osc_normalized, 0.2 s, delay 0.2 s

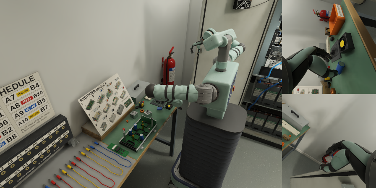R 296 -408 371, 0 0 -100, 98 -18 0, 39, tips 13 14 105, 20 64 106, 5 65 105. L 384 37 51, 56 20 -81, -54 83 -17, 38, tips 13 -14 105, 20 -64 105, 6 -64 105. Base. Camera -119 1124 995, 45 -69 -57, -85 -53 -4

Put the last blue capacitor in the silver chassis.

[0.000, 0.000, 0.000, 0.000, 0.000, 0.000, 0.04, 0.000, 0.000, 0.000, 0.000, 0.000, 0.000, 0.000, 0.000, 0.000, 0.020, 0.010, -0.064, -0.012, -0.003, -0.014, 0.11, 0.001, -0.011, -0.006, 0.000, 0.000, 0.000, 0.000, 0.011, 0.000, 0.000, 0.000, 0.000]
